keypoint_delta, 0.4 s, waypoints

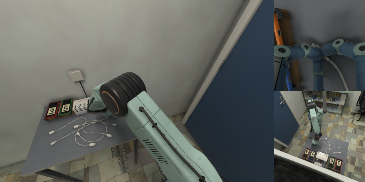R -181 685 478, 20 86 47, -33 51 -79, 5, tips 0 -4 129, 13 5 132, -13 5 132. Base. Camera 713, 0 70 71, 100 0 0

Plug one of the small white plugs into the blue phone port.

R494478491443506503460500507t500501500i492498495m508498495
